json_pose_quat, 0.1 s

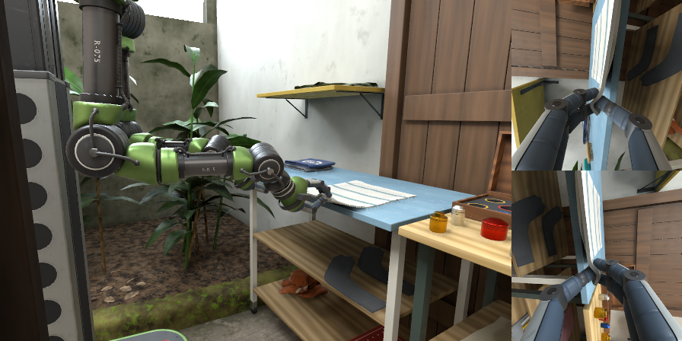R 573 -205 855, 95 26 -19, 18 5 98, 0, tips 0 -8 146, 12 3 147, -12 3 147. L 541 26 855, 98 2 -18, -18 -1 -98, 0, tips 0 7 146, 12 -5 147, -12 -4 147. Base. Camera 95 -903 1073, 36 92 -18, 93 -37 0
{"right": {"position": [0.573, -0.205, 0.855], "rotation": [0.388, 0.469, 0.611, 0.506], "gripper": 0.000, "thumb": [0.000, -0.008, 0.146], "index": [0.012, 0.003, 0.147], "middle": [-0.012, 0.003, 0.147]}, "left": {"position": [0.541, 0.026, 0.855], "rotation": [0.454, -0.551, 0.536, -0.451], "gripper": 0.000, "thumb": [0.000, 0.007, 0.146], "index": [0.012, -0.005, 0.147], "middle": [-0.012, -0.004, 0.147]}, "base": [0.000, 0.000, 0.000]}

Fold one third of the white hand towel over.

{"right": {"position": [0.556, -0.207, 0.877], "rotation": [0.369, 0.484, 0.629, 0.483], "thumb": [0.000, 0.018, 0.130], "index": [0.012, -0.019, 0.135], "middle": [-0.012, -0.019, 0.135]}, "left": {"position": [0.523, 0.023, 0.877], "rotation": [0.434, -0.567, 0.553, -0.429], "thumb": [0.000, -0.019, 0.130], "index": [0.012, 0.015, 0.136], "middle": [-0.012, 0.016, 0.136]}}
